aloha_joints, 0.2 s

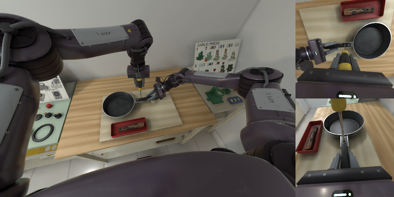R joints 82 46 -110 82 -29 37 -132, 543 -104 71, 0 77 -64, 100 0 0, 28. L joints 112 -6 -115 63 -75 31 149, 543 -50 213, 0 0 -100, 17 99 0, 29. Torso joints 730. Base. Camera 129 -17 632, 58 -11 -80, -19 -98 0
[1.961, -0.102, -2.000, 1.105, -1.317, 0.547, 2.596, 0.26, 1.436, 0.802, -1.918, 1.426, -0.513, 0.643, -2.311, 0.25, 0.730, 0.000, 0.000, 0.000]

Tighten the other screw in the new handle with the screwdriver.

[2.001, -0.116, -2.076, 1.135, -1.235, 0.612, 2.372, 0.00, 1.436, 0.801, -1.918, 1.424, -0.514, 0.643, -2.310, 0.00, 0.730, 0.000, 0.000, 0.000]
